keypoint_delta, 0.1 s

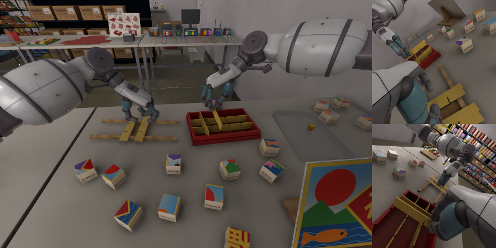R 113 347 540, -9 100 -3, -99 -9 -14, 0, tips 22 50 152, 30 67 154, 7 67 153. L -173 390 490, 0 100 0, -100 0 4, 20, tips 24 -30 134, 25 -86 136, 9 -55 93. Base. Camera 429, 0 63 77, 100 0 0

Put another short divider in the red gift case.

R500503499500500501500500501t504531485i499476488m500492496 L499500500505500500496500500t500500500i500501500m500500500 B500500500
